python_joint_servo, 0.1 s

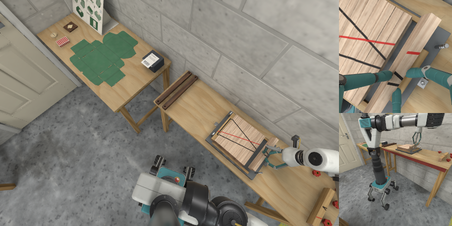R joints 98 103 -87 116 -81 85 -55, 373 -432 926, 14 16 -98, -37 -91 -21, 25, tips 0 -12 198, 18 13 200, -18 13 200. Torso joints 285. Base. Head 20 69. Camera 106 7 1784, 34 13 -93, 34 -94 -1
arm.servo_j([1.703, 1.794, -1.516, 2.016, -1.416, 1.484, -0.952])
arm.gripper.move(0.025)
arm.move_thumb(0.000, -0.012, 0.198)
arm.move_index(0.018, 0.013, 0.200)
arm.move_middle(-0.018, 0.013, 0.200)
torso.move(0.285)
base.move(0.000, 0.000, 0.000)
head.move(0.342, 1.197)

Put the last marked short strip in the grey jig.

arm.servo_j([1.684, 1.797, -1.543, 2.021, -1.428, 1.438, -0.958])
arm.gripper.move(0.010)
arm.move_thumb(0.000, 0.018, 0.186)
arm.move_index(0.007, -0.012, 0.192)
arm.move_middle(-0.007, -0.012, 0.193)
